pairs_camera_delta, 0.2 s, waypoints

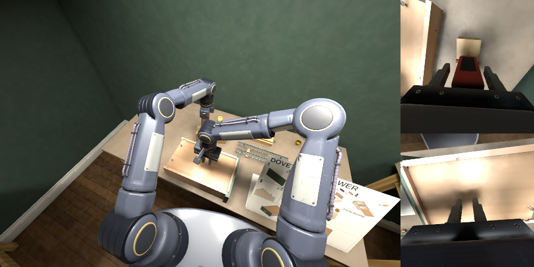R 32 134 718, 0 63 78, -91 -32 26, 22. L 29 -76 857, 0 63 78, 16 -77 62, 72. Base. Camera 1583, 0 -63 -78

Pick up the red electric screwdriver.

R: position x=+1 y=+0 z=-1 rotation rx=+0.0 ry=-0.3 rz=-0.4 | L: position x=+0 y=-1 z=-1 rotation rx=+0.1 ry=-0.1 rz=-0.2 grip=-40 | base forward=+0 left=-1 turn_left=+0.0
